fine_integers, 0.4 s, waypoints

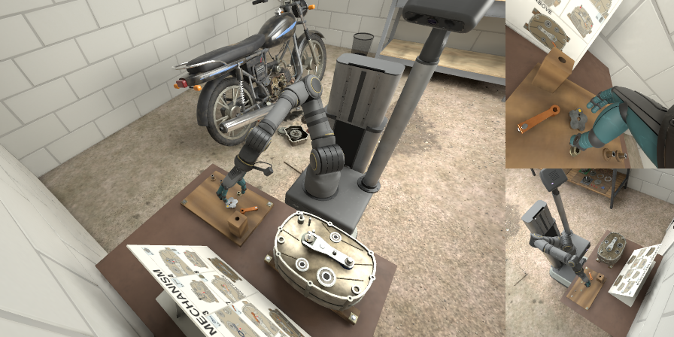R 376 -182 48, 2 -1 -100, 91 -41 2, 54, tips 13 6 105, 17 72 105, 3 73 105. Base. Camera 700 189 695, -52 -44 -73, -60 79 -6
37557,-18224,4751,26282,16940,184,5387,1269,613,10458,1731,7214,10498,313,7306,10516,0,0,0

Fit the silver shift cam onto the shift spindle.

38867,-18802,2328,26350,16831,189,5393,1281,631,10446,1728,7234,10498,317,7326,10518,-10,-6,0
